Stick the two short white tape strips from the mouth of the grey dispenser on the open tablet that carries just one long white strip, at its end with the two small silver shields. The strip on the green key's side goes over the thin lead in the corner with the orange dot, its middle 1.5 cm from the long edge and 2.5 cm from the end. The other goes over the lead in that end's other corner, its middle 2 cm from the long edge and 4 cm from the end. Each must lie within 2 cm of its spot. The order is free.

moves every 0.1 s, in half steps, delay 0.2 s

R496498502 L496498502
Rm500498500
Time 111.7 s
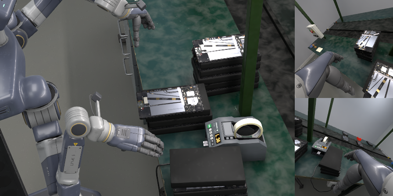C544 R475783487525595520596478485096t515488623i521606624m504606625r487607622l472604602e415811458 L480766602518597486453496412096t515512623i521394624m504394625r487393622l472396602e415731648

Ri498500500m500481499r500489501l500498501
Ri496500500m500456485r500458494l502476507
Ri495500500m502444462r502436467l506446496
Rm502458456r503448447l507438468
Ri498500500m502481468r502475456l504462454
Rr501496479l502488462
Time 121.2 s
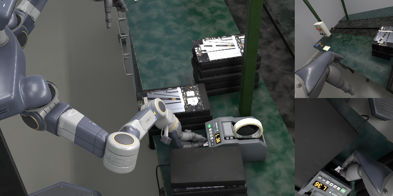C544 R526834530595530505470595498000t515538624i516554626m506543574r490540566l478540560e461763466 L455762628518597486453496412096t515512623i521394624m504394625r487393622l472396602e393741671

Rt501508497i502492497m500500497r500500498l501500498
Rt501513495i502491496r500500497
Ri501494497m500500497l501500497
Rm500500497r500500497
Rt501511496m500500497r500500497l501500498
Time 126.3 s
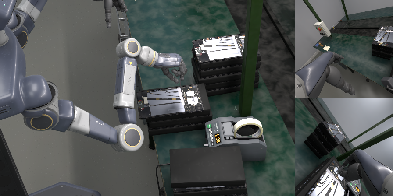C544 R508801580530594486593474526000t515536625i516557625m506543574r490540566l479539560e459805517 L455762629518597486453496412096t515512623i521394624m504394625r487393622l472396602e393741671

R492502501517518508500
R494502501513514505500
R494500501511510504500
R496500500506506504500
R497500499503504503500
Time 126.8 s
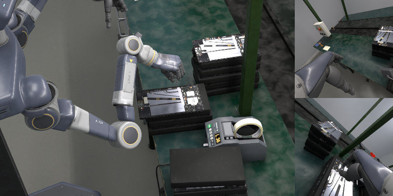C544 R506802582520598499598480505000t515536625i516558625m506543574r490540566l479539560e458806521 L455762629518597486453496412096t515512623i521394624m504394625r487393622l472396602e393741671

hold
R497498499
hold
hold
R508514499499500503500t500501500
R516528497501500506500t501506499i501495499m500500499r500500499l500500499e499502492
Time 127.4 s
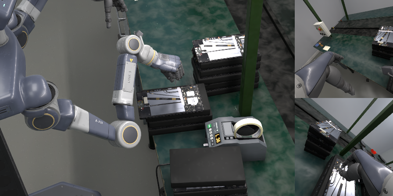C544 R506802582519598500598481503000t515536625i516558625m506543574r490540566l479539560e458806521 L455762629518597486453496412096t515512623i521394624m504394625r487393622l472396602e393741671

R521524498t501510497i501491497m500500497r500500497l500500497
R525514498t501511496i502490496l501500497
R528510499t499497501i499503501m500500501r500500501l500500501
R528510499500500496500t499496501l500500502
R526512500501500491500t500499500i500501500
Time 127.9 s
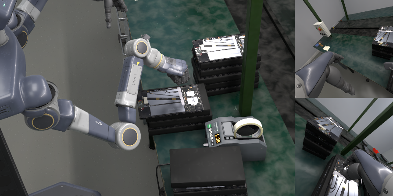C544 R512808582516599500599484503000t516541623i517553624m506543572r490540564l479539558e458807520 L455762629518597486453496412096t515512623i521394624m504394625r487393622l472396602e393741671

R523514499500500485500t501506498i501495498m500500499r500500499l500501499
R517514499501502467500t500499500i500500501m500500501r500500501l501500500
R509516501503502451500i499502502
R503514501502500464500i499503501m500500501r500500501l500500501
R500512500
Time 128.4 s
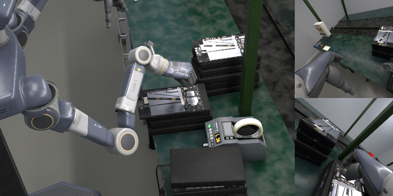C544 R519812582540592500592460502000t515539624i516556626m506543574r490540566l479539559e453813515 L455762629518597486453496412096t515512623i521394624m504394625r487393622l472396602e393741671

Rt500499501
hold
R499504498
Rt500498501
hold
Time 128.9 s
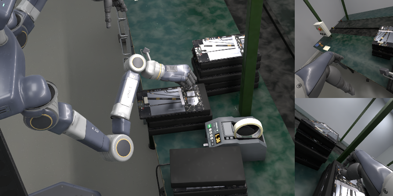C544 R519813582545589501589455502000t515539624i516557626m506543574r490540566l479539560e451814514 L455762629518597486453496412096t515512623i521394624m504394625r487393622l472396602e393741671

Rt500493501i499503500
R501504497500500500500t501482500i499513500
R504502498t501480499i499515499
R504502498499500498500t501479500i499514499
R504496498t501478502i499515500
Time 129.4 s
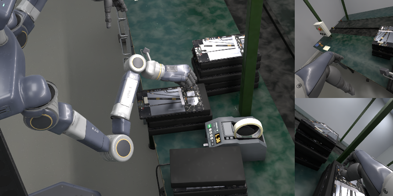C544 R520813582545589501589455502001t515536622i516561625m506543574r490540566l479539560e451814514 L455762629518597486453496412096t515512623i521394624m504394625r487393622l472396602e393741671

R502500499499500498500t500481502i500502501e507494495
R502502499t499483502i500496501
R502502499500500500500
R502502499499500498500t498487502i500496500
R502504499499500498500t498488502
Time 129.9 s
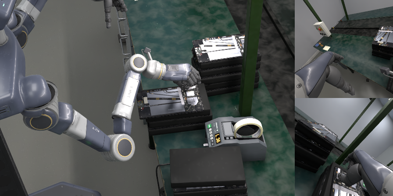C544 R521811582548588501588452502019t516523623i515570626m506543574r490540566l479539560e452813513 L455762628518597486453496412096t515512623i521394624m504394625r487393622l472396602e393741671

R502504499t498490502
R502504499500500500500t498492502
Rt498493502
R499508498t499495502
Rt499496501
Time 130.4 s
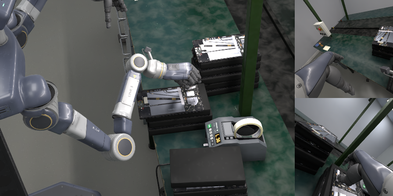C544 R522810583549587501587451502020t515520625i515569626m506543574r490540566l479539560e452813513 L455762629518597486453496412096t515512623i521394624m504394625r487393622l472396602e393741671

R499508498t499497501
R499498498499500498500t499497500
R499488498498500496500t499498500
R502490499500500496500t499499500
R504496500500500496500t500504499
R504508500500500496500t501506499
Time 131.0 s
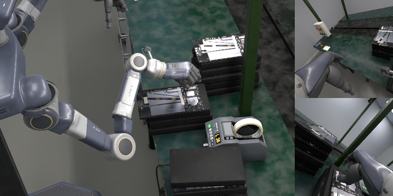C544 R523809583551586501586449502022t514519626i515569626m506543574r490540566l479539560e453813513 L456762629518597486453496412096t515512623i521394624m504394625r487393622l472396602e393741671

R503514501500500496500
R502512499
R501508497499500498500t500501500
hold
R501502497
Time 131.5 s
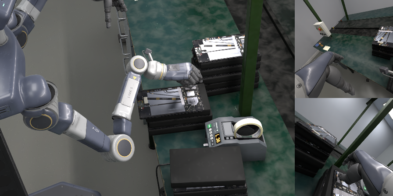C544 R523811583553584501584447502014t515527624i515569626m506543574r490540566l479539560e451814513 L455762629518597486453496412096t515512623i521394624m504394625r487393622l472396602e393741671

R502494499t500497500
R504484498501500502500
R508484499
R512492502501500502500
R511506500
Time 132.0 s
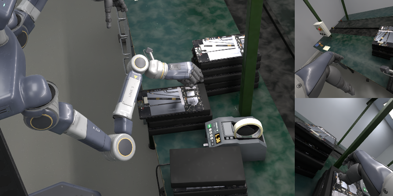C544 R525809583553585501585447502016t515525624i515569626m506543574r490540566l479539560e453813513 L455762629518597486453496412096t515512623i521394624m504394625r487393622l472396602e393741671

R506516499499500498500
R502514499
R499506498501500497500
Rt500498501
R499502498
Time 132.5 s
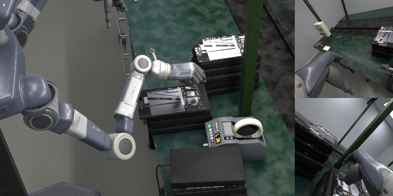C544 R527811583553585501585447502014t515527624i515569626m506543574r490540566l479539560e452813513 L455762629518597486453496412096t515512623i521394624m504394625r487393622l472396602e393741671

R499492498499500498500t500497501
R497480497500500496500
R488462498501500493500
R481454497501500491500t500500499e512488502
R484466498t500501500
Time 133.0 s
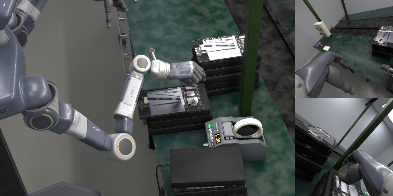C544 R526805583557582501582443502016t515525625i515569626m506543574r490540566l479539560e453813514 L455762629518597486453496412096t515512623i521394624m504394625r487393622l472396602e393741671

R493484499
hold
hold
hold
hold
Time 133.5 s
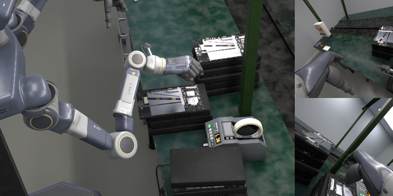C544 R524802583558581501581442502015t515526625i515569626m506543574r490540566l479539560e454811514 L455762629518597486453496412096t515512623i521394624m504394625r487393622l472396602e393741671

R500512500500500504500
R503524501499500509500
R503530501499500509500
R502530499499500509500
R499526498501500508500
R499516498
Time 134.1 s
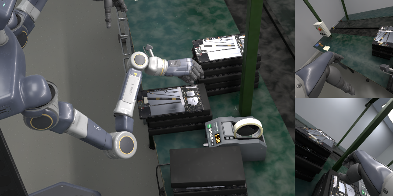C544 R525808584553585501585447502015t515526625i515569626m506543574r490540566l479539560e453812514 L455762629518597486453496412096t515512623i521394624m504394625r487393622l472396602e393741671

R499508498501500502500
R497504497t500499500
R494502496t500498500
R494502496
R491500495t500496501
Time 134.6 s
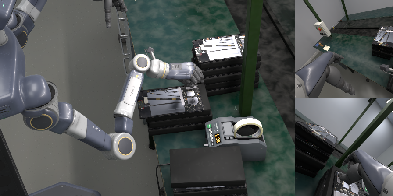C544 R525811584550586502586450502013t515528624i515569626m506543574r490540566l479539560e452813514 L455762629518597486453496412096t515512623i521394624m504394625r487393622l472396602e393741671

R491500495t499495501
R492500497t499494501
R492500497t499494501
Rt499493501
hold
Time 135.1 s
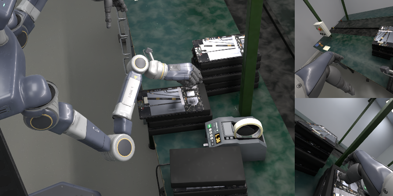C544 R523811583550586502586450502013t516528624i515569626m506543574r490540566l479539560e452814513 L455762629518597486453496412096t515512623i521394624m504394625r487393622l472396602e393741671

Rt499493501
hold
Rt498492501
R496502500
R493502499t498492501
R491504499t498492501
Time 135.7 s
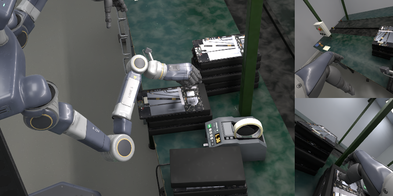C544 R523811583550586502586450502014t515527624i515569626m506543574r490540566l479539560e452814513 L455762629518597486453496412096t515512623i521394624m504394625r487393622l472396602e393741671

R491504499
R491504499498500501500t499491501
R493504499
hold
R496504500t499490501
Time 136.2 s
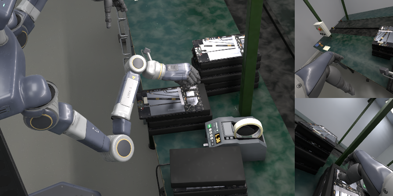C544 R521811583550586501586450502014t515527624i515569626m506543574r490540566l479539560e451814513 L455762629518597486453496412096t515512623i521394624m504394625r487393622l472396602e393741671

R496502500
R496500500
R497500499
R497500499
R497498499
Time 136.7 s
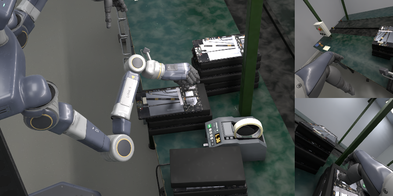C544 R521810583550586501586450502016t514525624i515569626m506543574r490540566l479539560e451814514 L455762629518597486453496412096t515512623i521394624m504394625r487393622l472396602e393741671

R497496499t500492502
R497490499
R497482499t501495501
R497468497500500504500t501498500e519480505
R496460495500500511500t501505499
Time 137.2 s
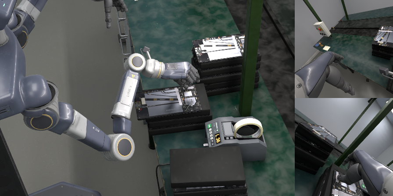C544 R521808583550587501587450502023t514518626i515569626m506543574r490540566l479539560e452813514 L455762629518597486453496412096t515512623i521394624m504394625r487393622l472396602e393741671

R496470495500500511500t500507499
R497484497
Rt500504499
hold
hold
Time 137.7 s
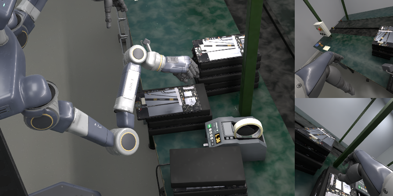C544 R520802582544590501590456502016t515525624i515569626m506543574r490540566l479539560e456809516 L455762629518597486453496412096t515512623i521394624m504394625r487393622l472396602e393741671

hold
hold
R499500498
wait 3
R498484494498498501500t500504500i500494500
R496468491493494499500
R496470486482486494500i500494500
R497482484470478491500t499504500
